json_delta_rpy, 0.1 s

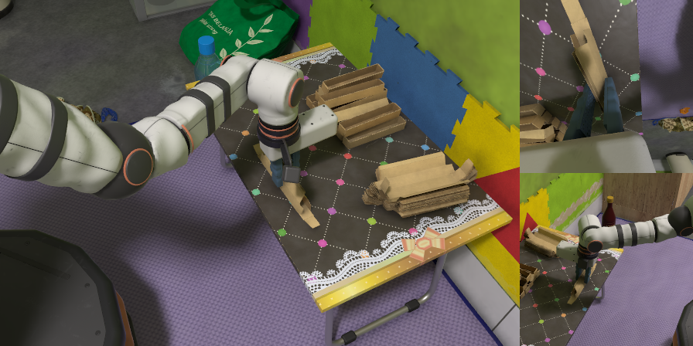R 462 -353 325, 4 -3 -100, -76 65 -5, 20. Camera -59 -529 959, 61 25 -75, 37 -93 -1

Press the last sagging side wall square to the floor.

{"arm": {"position": {"x": 1.5, "y": -0.9, "z": -0.4}, "grip": 0.18}}
